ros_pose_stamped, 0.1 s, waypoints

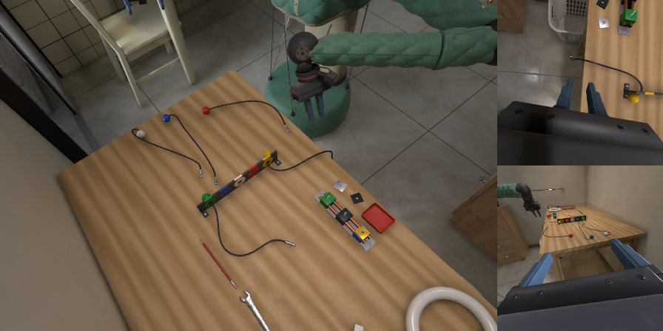R 680 -247 948, 35 92 -16, 93 -32 18, 110. L 561 508 851, 13 45 -88, 98 -21 4, 26. Camera 1080 892 1642, -27 -43 -86, -74 66 -10
right_pose: {position: {x: 0.6805, y: -0.2466, z: 0.9481}, orientation: {x: -0.582, y: -0.489, z: -0.566, w: 0.319}}
right_gripper: {position: 0.1100}
left_pose: {position: {x: 0.5613, y: 0.5082, z: 0.8509}, orientation: {x: -0.751, y: -0.614, z: -0.200, w: 0.136}}
left_gripper: {position: 0.0257}

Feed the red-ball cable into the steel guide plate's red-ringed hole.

right_pose: {position: {x: 0.6805, y: -0.2475, z: 0.9478}, orientation: {x: -0.582, y: -0.489, z: -0.567, w: 0.319}}
left_pose: {position: {x: 0.5735, y: 0.4343, z: 0.8508}, orientation: {x: -0.779, y: -0.557, z: -0.241, w: 0.156}}
